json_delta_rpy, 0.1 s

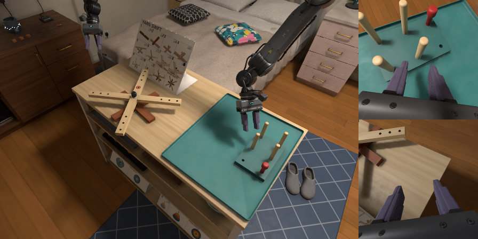R 386 -362 186, 49 37 -79, 60 -80 0, 56. L 277 576 106, 36 50 -79, 81 -59 0, 40. Base. Camera 948 739 825, -52 -44 -74, -64 76 0

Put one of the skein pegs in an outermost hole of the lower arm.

{"left": {"position": {"x": 2.7, "y": 3.1, "z": -3.5}}}
